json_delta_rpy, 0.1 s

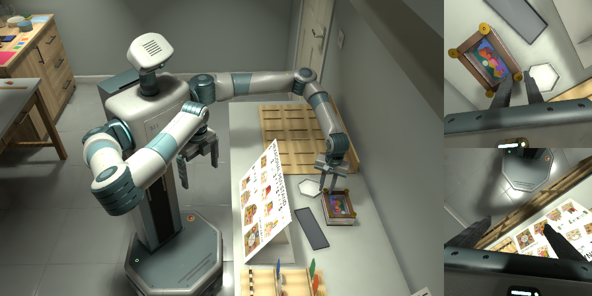R 359 -45 337, 0 0 -100, 0 100 0, 128. L 619 420 81, 0 0 -100, -95 -32 0, 29. Base. Camera 1036 -586 1227, -54 52 -67, 71 71 -3

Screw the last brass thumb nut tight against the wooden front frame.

{"left": {"position": {"x": -0.1, "y": 0.4, "z": -0.2}, "rotation": {"roll": 0.0, "pitch": 0.0, "yaw": 1.1}}}
